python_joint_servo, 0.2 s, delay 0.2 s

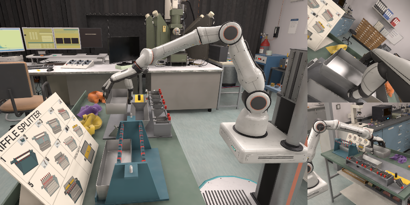R joints 16 21 92 27 29 -53, 774 -126 139, 18 -1 -98, 98 7 18, 102, tips 23 1 177, 30 124 178, 5 125 178, -18 125 173, -39 126 155. Torso joints 415. Base. Camera 610 928 509, -3 -94 -35, -100 3 1
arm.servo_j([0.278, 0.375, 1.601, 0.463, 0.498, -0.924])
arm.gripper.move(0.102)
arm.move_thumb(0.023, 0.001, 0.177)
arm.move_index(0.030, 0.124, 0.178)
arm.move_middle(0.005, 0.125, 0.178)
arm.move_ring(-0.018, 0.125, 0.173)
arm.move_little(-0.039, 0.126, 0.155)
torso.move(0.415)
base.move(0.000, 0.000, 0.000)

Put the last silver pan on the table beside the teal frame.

arm.servo_j([0.172, 0.183, 1.697, 0.223, 0.550, -0.649])
arm.gripper.move(0.087)
arm.move_thumb(0.020, 0.031, 0.177)
arm.move_index(0.030, 0.110, 0.178)
arm.move_middle(0.006, 0.118, 0.177)
arm.move_ring(-0.018, 0.122, 0.173)
arm.move_little(-0.039, 0.124, 0.155)
